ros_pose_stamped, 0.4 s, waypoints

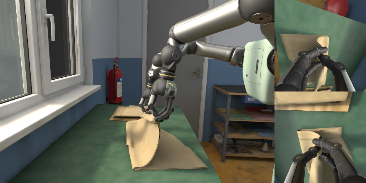R 642 -109 899, 18 4 -98, -95 -25 -18, 2, tips 0 -7 145, 23 -11 139, 0 12 148, -23 0 145. L 535 287 1001, 17 5 -98, 95 26 18, 0, tips 0 2 144, 23 9 139, 0 -15 147, -23 3 143. Base. Camera 473 992 1227, 20 -96 -18, -98 -20 1
right_pose: {position: {x: 0.6415, y: -0.1094, z: 0.8986}, orientation: {x: -0.789, y: 0.608, z: -0.058, w: 0.069}}
right_gripper: {position: 0.0017}
right_thumb: {thumb_x: 0.0000, thumb_y: -0.0072, thumb_z: 0.1446}
right_index: {index_x: 0.0230, index_y: -0.0109, index_z: 0.1390}
right_middle: {middle_x: 0.0000, middle_y: 0.0122, middle_z: 0.1475}
right_ring: {ring_x: -0.0230, ring_y: 0.0002, ring_z: 0.1453}
left_pose: {position: {x: 0.5350, y: 0.2869, z: 1.0011}, orientation: {x: 0.606, y: 0.791, z: 0.072, w: 0.050}}
left_gripper: {position: 0.0000}
left_thumb: {thumb_x: 0.0000, thumb_y: 0.0020, thumb_z: 0.1438}
left_index: {index_x: 0.0230, index_y: 0.0094, index_z: 0.1394}
left_middle: {middle_x: 0.0000, middle_y: -0.0148, middle_z: 0.1467}
left_ring: {ring_x: -0.0230, ring_y: 0.0033, ring_z: 0.1430}
base: {forward: 0.0000, left: 0.0000, turn_left: 0.000}

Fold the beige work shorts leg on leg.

right_pose: {position: {x: 0.6459, y: -0.1085, z: 0.8953}, orientation: {x: -0.788, y: 0.609, z: -0.057, w: 0.067}}
right_gripper: {position: 0.0000}
right_thumb: {thumb_x: 0.0000, thumb_y: 0.0210, thumb_z: 0.1259}
right_index: {index_x: 0.0230, index_y: -0.0113, index_z: 0.1387}
right_middle: {middle_x: 0.0000, middle_y: -0.0083, middle_z: 0.1387}
right_ring: {ring_x: -0.0230, ring_y: -0.0130, ring_z: 0.1382}
left_pose: {position: {x: 0.5396, y: 0.2883, z: 0.9982}, orientation: {x: 0.606, y: 0.791, z: 0.070, w: 0.050}}
left_thumb: {thumb_x: 0.0000, thumb_y: -0.0247, thumb_z: 0.1247}
left_index: {index_x: 0.0230, index_y: 0.0101, index_z: 0.1390}
left_middle: {middle_x: 0.0000, middle_y: 0.0063, middle_z: 0.1388}
left_ring: {ring_x: -0.0230, ring_y: 0.0114, ring_z: 0.1383}
base: {forward: -0.0016, left: -0.0006, turn_left: 0.000}
